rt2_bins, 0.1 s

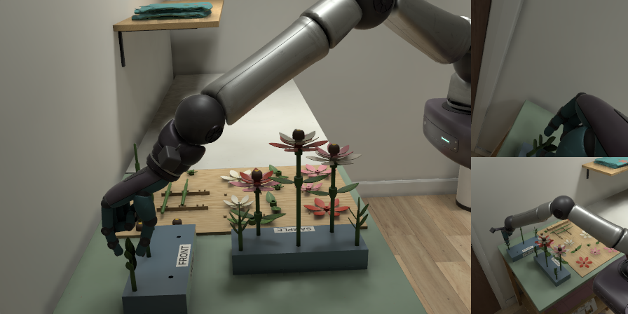R 750 330 122, 5 12 -99, 100 -8 4, 10, tips 15 28 124, 15 62 125, 6 43 67, -10 42 59, -22 40 54. Base. Camera 572 1075 532, 0 -94 -33, -100 1 -4

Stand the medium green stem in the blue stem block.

0 128 122 149 128 128 128 231 129 129 128 128 128 128 128 127 129 128 126 130 128 128 128 128 128 128
